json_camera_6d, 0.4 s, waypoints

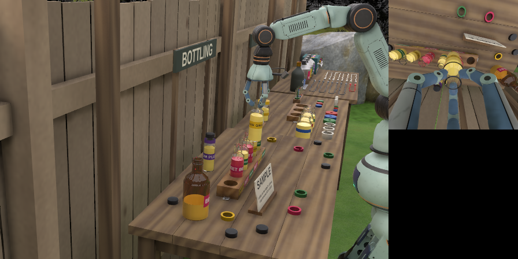R 240 -99 1741, -4 96 29, -67 19 -72, 24, tips 0 -20 145, 17 10 145, -17 10 145. Base. Camera 743, 4 -95 -30
{"arm": {"position": [0.240, -0.099, 1.741], "rotation": [0.741, 0.224, -0.634, -0.671, 0.192, -0.716], "gripper": 0.024, "thumb": [0.000, -0.020, 0.145], "index": [0.017, 0.010, 0.145], "middle": [-0.017, 0.010, 0.145]}, "base": [0.000, 0.000, 0.000]}

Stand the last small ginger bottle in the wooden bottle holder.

{"arm": {"position": [0.177, -0.107, 1.672], "rotation": [0.736, 0.232, -0.635, -0.675, 0.191, -0.713], "gripper": 0.010, "thumb": [0.000, -0.001, 0.136], "index": [-0.006, -0.004, 0.131], "middle": [0.006, -0.005, 0.130]}, "base": [0.000, 0.000, 0.000]}
